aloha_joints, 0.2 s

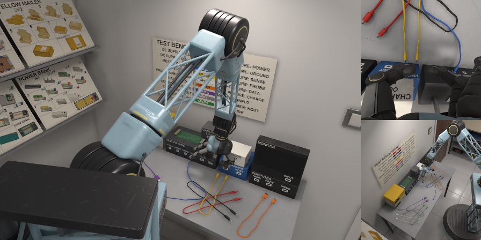R joints 35 54 11 106 -11 15 -93, 667 -268 95, 15 4 -99, 25 96 8, 22, tips 0 -24 158, 30 124 157, 0 21 160, -30 125 156. Torso joints 677. Base. Camera -403 -237 975, 85 12 -52, 15 -99 2
[0.615, 0.937, 0.197, 1.846, -0.193, 0.264, -1.630, 0.15, 0.000, -0.024, 0.158, 0.030, 0.124, 0.157, 0.000, 0.021, 0.160, -0.030, 0.125, 0.156, 0.677, 0.000, 0.000, 0.000]

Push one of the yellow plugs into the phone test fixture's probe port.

[0.674, 0.965, 0.190, 1.828, -0.213, 0.241, -1.653, 0.15, 0.000, -0.024, 0.158, 0.030, 0.124, 0.157, 0.000, 0.021, 0.160, -0.030, 0.125, 0.157, 0.677, 0.000, 0.000, 0.000]
